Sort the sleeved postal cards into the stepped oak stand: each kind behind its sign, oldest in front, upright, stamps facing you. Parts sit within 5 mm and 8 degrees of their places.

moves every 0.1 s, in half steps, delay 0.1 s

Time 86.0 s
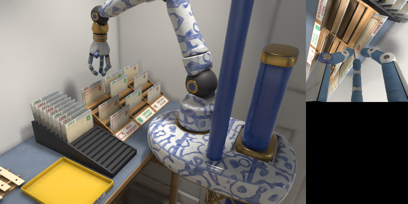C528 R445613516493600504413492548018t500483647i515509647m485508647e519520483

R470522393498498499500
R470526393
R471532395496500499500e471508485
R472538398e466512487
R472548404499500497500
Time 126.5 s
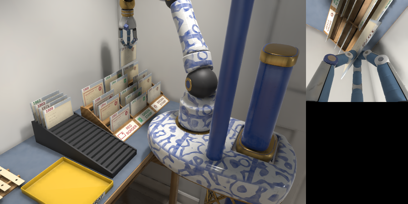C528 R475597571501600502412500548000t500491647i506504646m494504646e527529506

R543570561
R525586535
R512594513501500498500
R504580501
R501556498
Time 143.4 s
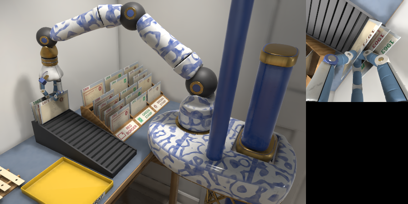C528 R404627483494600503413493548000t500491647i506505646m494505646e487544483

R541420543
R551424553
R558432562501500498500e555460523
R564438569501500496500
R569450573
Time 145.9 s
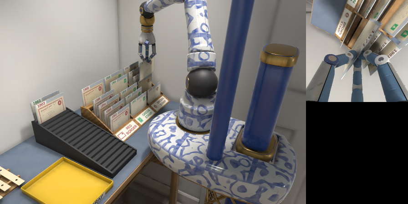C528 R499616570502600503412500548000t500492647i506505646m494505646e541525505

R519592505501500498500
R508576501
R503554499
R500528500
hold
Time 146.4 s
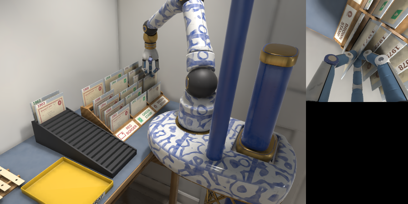C528 R503636571503600503412501548000t500492647i506505646m494505646e541530512

hold
hold
hold
R501502498502500501500
R503506499501500503500
R503512499i491493494m509493494
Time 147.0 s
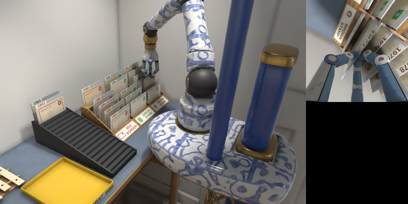C528 R503637571502600504412500548000t500492647i506505646m494505646e541531512

R500518500
R499516497
R497510497
R496508499499498502500
R496512505497498503500
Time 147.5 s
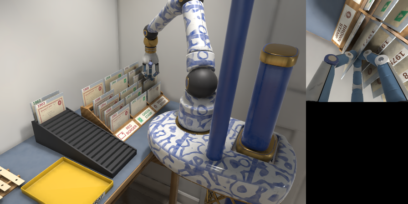C528 R503640571502600504412499548000t500492647i506505646m494505646e541531513

R498514510495500507500
R500514511498500512500
R502518507504500517500
R499522502508500518500
R499522502510500519500
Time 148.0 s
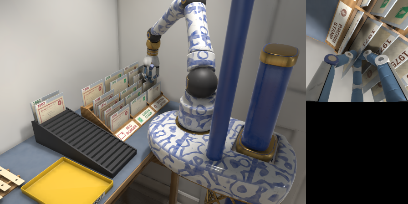C528 R502644572492600504412491548000t500492647i506505646m494505646e544534516

R500518500508500518500
R500510500507500511500
hold
hold
Ri490493494m510493494
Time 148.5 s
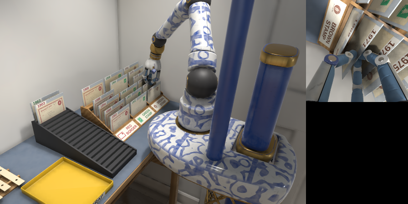C528 R502647573483598509414480547000t500492647i506505646m494505646e549533516

R497500501t500505497i495495496m506495496
Rt500497499i503500499m498500499
R497496501t500492500i508503500m492503500
R497480501t500492500i509504501m491504501
R499462497t500493500m492504501
R496442482t500498500m496502501
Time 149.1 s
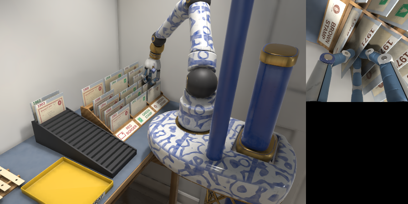C528 R501646573482598509414480547012t500485647i512507646m488507646e549533515

R491430462498500499500i501500500m499500500
R471430440
R450438428497500497500
R433448423e476468450
R421458426497500497500
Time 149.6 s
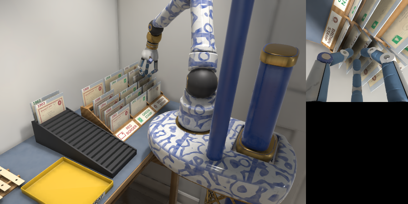C528 R496630562484598509414481547019t500483647i515509647m485509647e547523502

R418466429
R413470429497500497500
R411474430
R410476432
R408478433498498499500
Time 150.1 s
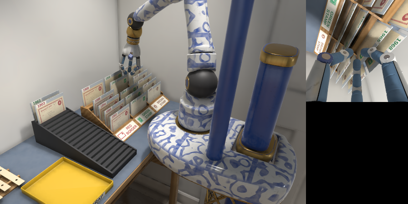C528 R474620542486599507413485547019t500483647i515509647m485509647e538519493

R408480433497500497500
R406484433
R408486433498500499500
R408486433498498499500
R405488434e441526508
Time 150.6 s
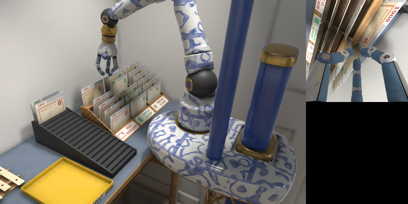C528 R450616525489599506413487548019t500483647i515509647m485509647e526521491

R403492434498500499500
R404494436499500497500
R405496434499500497500
R405500434
R405508434498500499500
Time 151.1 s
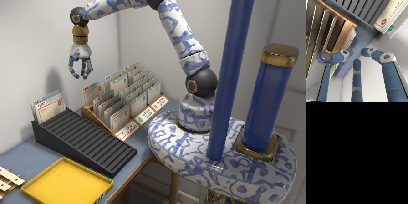C528 R425613507492600504412491547019t500483647i515509647m485509647e508529492

R407516435
R410532438498500499500
R419542442
R440552456500500500500
R463552473500500500500
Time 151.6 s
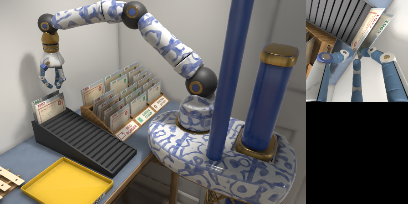C528 R402619491494600502412493548019t500483647i515509647m485509647e486546485

R485534490
hold
hold
hold
hold
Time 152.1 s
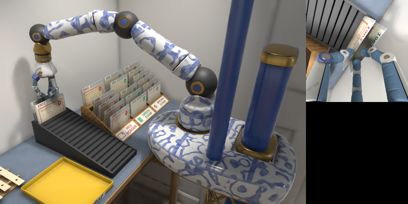C528 R397627487494600503412494548019t500483647i515509647m485509647e481552483

hold
R502512501
R503526499t500502500i498499500m502499500
R505530498t500503499i496498498m505497498
R508522496t500502500i498499500m502499500
R510516497t500505500i496498500m504498500
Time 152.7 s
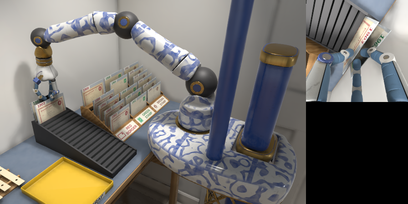C528 R397631487494600502412494548016t500484646i514508646m486508647e481552484

R508512496m503498501
R505508498t500504500i496498500m504498500
R503502497t500505500i496498500m505497500
R501498498t500501500i496498500m505497500
R501494498t500499500i498499500m505497500
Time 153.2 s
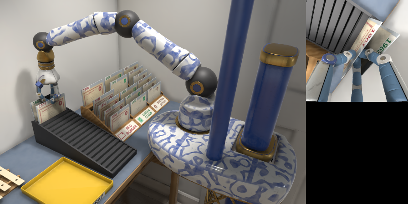C528 R399634486494600503412493548006t500489647i509506647m491505647e482551484

R500492500t500503498i497498498m504497497
R502484501t500508496i494496496m506496495e504498506
R502470501t500511495i490494494m509494493
R504454501i491494494
R514434503
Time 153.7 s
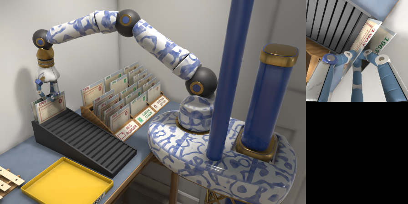C528 R399630486494600502412493548001t500491646i507505646m494504646e483550484

R528418511501500498500
R546412519500500496500
R558416522500500496500
R569424526500500496500
R579434528500500494500
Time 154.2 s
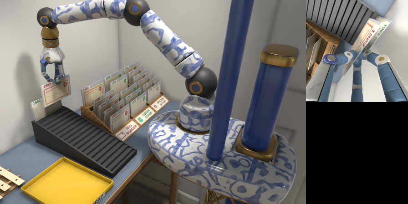C528 R408610489495600503412494548000t500491646i506505646m494504646e492539485

R586450532
R591468536500500494500
R593492541
R589518546500500494500e563468509
R575546552i492493494m508493494
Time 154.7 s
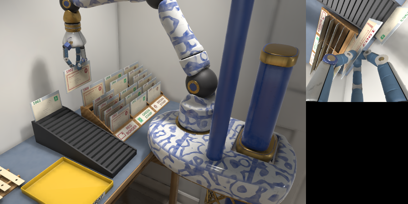C528 R430599498498600503412497548000t500491646i506505646m494504646e511524485

R557566553500500496500
R540578547500500496500
R528578538
R514566525501500496500
R506548513
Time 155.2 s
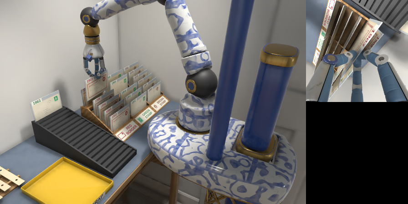C528 R444616510502600503412500548000t500491646i506504645m494504646e517523490

R502524505
R502508501
hold
Ri492492494m507493495
hold
R500502500
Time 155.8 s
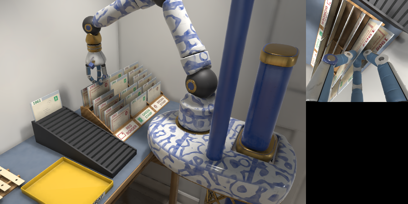C528 R445622512503600504412501548000t500491646i506504645m494504646e515525492

R502508501499498502500
R502514501
R500516500
R499514497
R497510497
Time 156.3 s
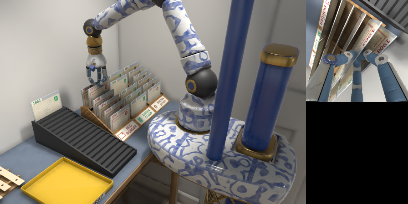C528 R445625512502600503412500547000t500491646i506504645m494504646e515526493

R496510499497500501500
R496512505497500503500
R498514510497500507500
R502514511500500513500m506494496
R502518507502500518500
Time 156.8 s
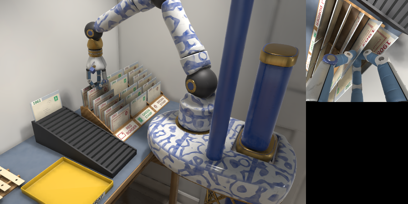C528 R444629513498600501412498547000t500491646i506504645m494504646e514527494

R499522502506500519500
R500522500510500519500
R500518500511500517500
R500510500507500511500
Ri492495495m510494494
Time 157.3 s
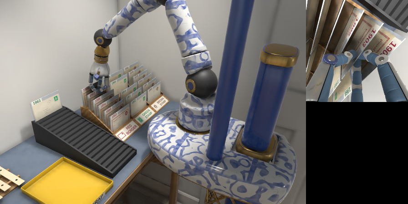C528 R444634514483598508413481546000t500491646i506504645m494504646e518524492

hold
hold
Rt500507496i493495495m508494494
R497500501t500501498i499498498m501498497
R497498503t500494500i506502500m494502499
R497494501t500492501i508503502m491504501
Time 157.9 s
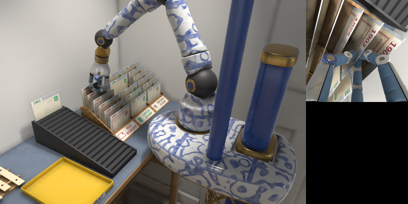C528 R444634514482598508414481546002t500490646i507505645m493505646e518524492

R500480500t500493501i507503502m491504502
R501466498m495503501
R499448487499500497500t500499500i502501500
R492434471
R467434458498500495500t500501500e498492482
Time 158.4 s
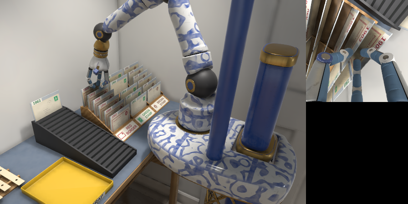C528 R443625512483598508413481546018t500482647i514508647m485509646e521522490

R440444450498500495500e474508495
R415460453498500495500
R405472458498500495500
R399484462498500495500
R397494468497500497500
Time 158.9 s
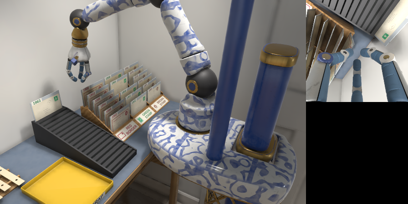C528 R425613500488599506413487547018t500483647i515508646m485509646e512525488

R394502469497502497500
R394510469497502497500
R400528471499500497500
R411544475499500497500
R436554482499500497500
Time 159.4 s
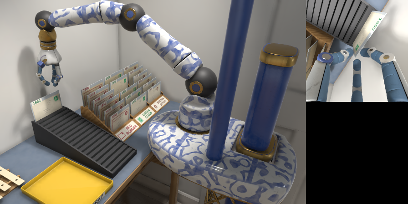C528 R398617492493600503412492548018t500483647i515508647m485509646e487546485

R461552490
R484532496
R496510500
hold
R499498502500500500500
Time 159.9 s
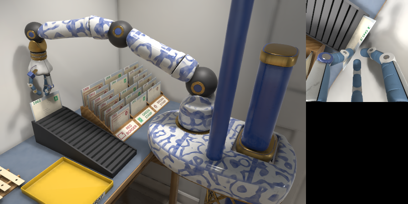C528 R391626490494600503412493548018t500483647i515508647m485509646e476560481

hold
hold
R500512500
R503526499t500502500i499499500m502499500
R505528498t500503499i496498499m503498499
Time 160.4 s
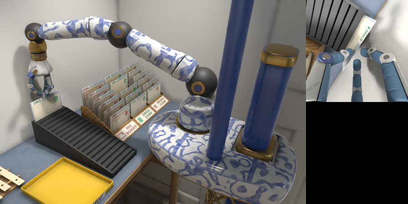C528 R391627490494600503412494548018t500483647i515508647m485509646e476560481

R508522496t500502500i498499500m501499500
R508516496t500505500i496498500m503498500
R508514496i497498501m503498501
R505508498t500505500i496498500
Rt500505500i496497500m504498500
